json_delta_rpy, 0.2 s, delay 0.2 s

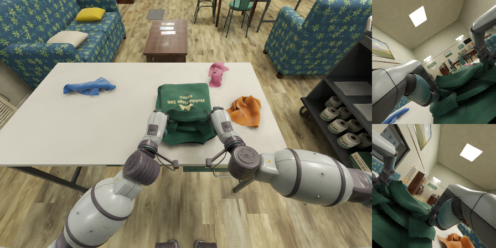R 583 -111 902, 68 13 -72, 71 12 69, 0, tips 21 47 154, 30 65 156, 6 64 155. L 573 93 903, 69 -5 -72, -72 5 -70, 0, tips 21 -47 154, 31 -64 155, 6 -62 154. Base. Head 0 55. Camera 192 0 1421, 57 0 -82, 0 -100 0

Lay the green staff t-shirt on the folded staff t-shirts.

{}
